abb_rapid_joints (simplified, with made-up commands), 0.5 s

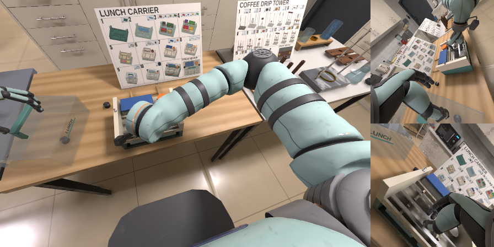R joints 92 33 -83 121 81 -113 144, 439 13 75, 0 0 -100, 100 4 0, 11, tips 12 28 104, 18 51 105, 3 52 105. L joints 136 106 -123 124 126 -50 -1, 449 283 212, 0 0 -100, -67 74 0, 61, tips 13 -3 104, 18 -76 105, 3 -76 106. Torso joints 170. Base. Camera 181 -21 508, 47 -19 -86, -28 -96 6
T_ROB_R: MoveAbsJ [92.1,33.4,-82.7,120.5,80.6,-113.4,143.6], v10, fine, tool0;
T_ROB_R: g_MoveTo 11.3;
T_ROB_R: Set_thumb [12.4,27.7,104.4];
T_ROB_R: Set_index [17.6,51.5,105.1];
T_ROB_R: Set_middle [3.2,51.7,104.9];
T_ROB_L: MoveAbsJ [135.9,105.9,-123.1,124.4,125.8,-50.1,-0.9], v10, fine, tool0;
T_ROB_L: g_MoveTo 60.6;
T_ROB_L: Set_thumb [12.9,-2.8,104.4];
T_ROB_L: Set_index [18.1,-75.9,105.4];
T_ROB_L: Set_middle [3.4,-76.2,105.5];
Set_torso [170.2];
Set_base [0.0,0.0,0.0];

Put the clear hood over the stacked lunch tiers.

T_ROB_R: MoveAbsJ [93.2,33.7,-82.1,121.0,82.3,-113.9,143.9], v10, fine, tool0;
T_ROB_R: g_MoveTo 12.0;
T_ROB_R: Set_thumb [12.6,27.5,104.4];
T_ROB_R: Set_index [17.6,51.4,105.1];
T_ROB_R: Set_middle [3.2,51.5,104.9];
T_ROB_L: g_MoveTo 60.5;
T_ROB_L: Set_thumb [12.9,-3.2,104.5];
T_ROB_L: Set_index [18.1,-76.2,105.4];
T_ROB_L: Set_middle [3.4,-76.4,105.5];
